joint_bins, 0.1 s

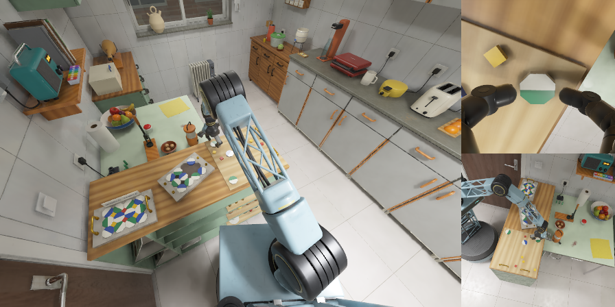R joints -28 59 -11 79 14 43 -29, 796 292 40, 0 0 -100, 75 67 0, 53, tips 0 -39 161, 30 125 157, 0 37 164, -30 125 157. Torso joints 623. Base. Camera 16 200 907, 62 -3 -79, -4 -100 0

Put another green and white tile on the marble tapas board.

129 128 129 128 127 127 126 89 128 128 128 128 128 128 128 128 128 128 128 128 128 128 128 128
